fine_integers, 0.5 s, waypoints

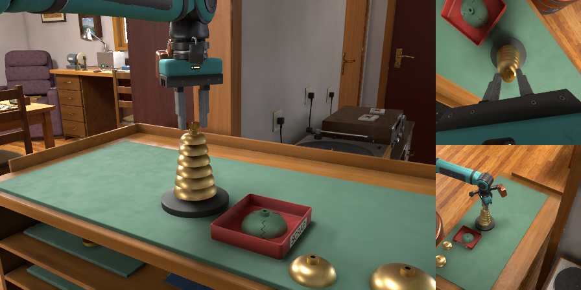R 735 34 181, 0 0 -100, -79 62 0, 33. Camera 137 -337 341, 85 45 -28, 47 -89 -1
73452,3423,18138,13729,-28217,11,3265

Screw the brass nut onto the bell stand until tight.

73439,3449,18092,12877,-28600,-19,0
